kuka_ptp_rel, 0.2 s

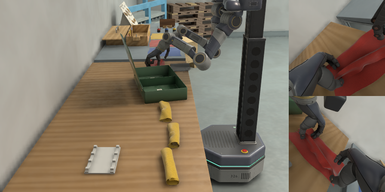R joints -16 11 2 111 -3 -73 2, 505 -100 884, 20 3 -98, 96 19 20, 40, tips 15 19 125, 24 74 126, 6 75 126, -10 40 66, -21 40 59. L joints 24 44 -63 88 21 -76 32, 559 68 858, -1 0 -100, -98 19 1, 36, tips 15 -21 125, 24 -73 125, 6 -72 126, -10 -40 66, -21 -39 60. Torso joints 565. Base. Camera 478 2236 1542, 6 -92 -38, -100 -5 -4

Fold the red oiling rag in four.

R: GRIP(40.0)
L: PTP_REL {A1 0.01, A2 -0.24, A3 -0.09, A4 -0.25, A5 -0.19, A6 0.37, A7 -0.05}
L: GRIP(36.1)
